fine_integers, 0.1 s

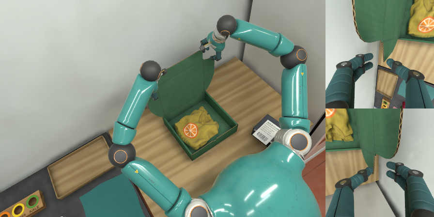R 590 -230 343, 41 1 -91, 91 1 41, 30, tips 0 -24 145, 12 23 147, -12 23 147. L 588 101 342, 42 0 -91, -91 -1 -42, 30, tips 0 24 145, 12 -23 147, -12 -23 147. Base. Camera -66 297 1189, 52 -19 -83, -54 -83 -15
58993,-23027,34288,19754,20005,4377,2991,0,-2421,14521,1151,2297,14662,-1152,2262,14663,58776,10071,34167,-19922,19680,-4401,2995,0,2415,14509,1152,-2276,14654,-1151,-2304,14683,0,0,0

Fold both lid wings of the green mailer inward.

59059,-22973,34093,19747,20008,4377,3005,0,-2508,14529,1151,2262,14668,-1151,2298,14672,58826,10119,33946,-19856,19766,-4408,2967,0,2423,14505,1151,-2332,14650,-1152,-2257,14677,0,-7,-2
